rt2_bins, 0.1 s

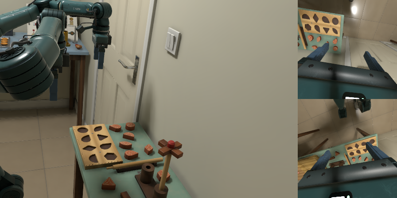R 330 -122 1094, 0 0 -100, 0 100 0, 110. L 512 165 1093, 0 0 -100, 0 100 0, 110. Base. Camera 321 -950 1465, 34 84 -42, 94 -30 15

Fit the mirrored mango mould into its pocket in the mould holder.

0 128 128 128 128 128 128 0 128 128 128 128 128 128 0 128 128 128
